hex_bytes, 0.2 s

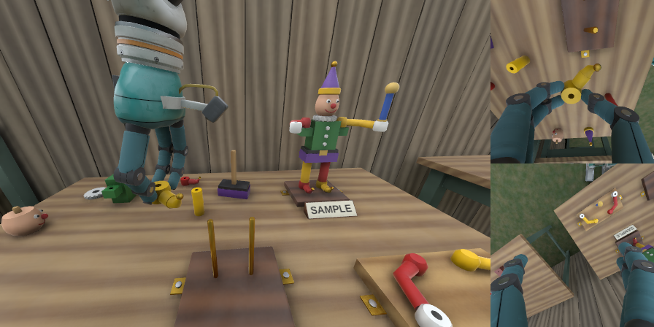R 480 -164 135, 0 100 0, -91 0 42, 126, tips 0 -75 146, 12 74 147, -12 74 147. L -124 116 203, -17 98 2, -8 0 -100, 21, tips 0 20 145, 12 -19 147, -12 -18 146. Base. Head 25 22. Camera 1060, 0 38 93, 100 0 0

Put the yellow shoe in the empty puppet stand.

8008008008008008000008008008008008008008008008009F08296BE8A07FCBCDF1E8007F17F480080080080080D800800800800800800
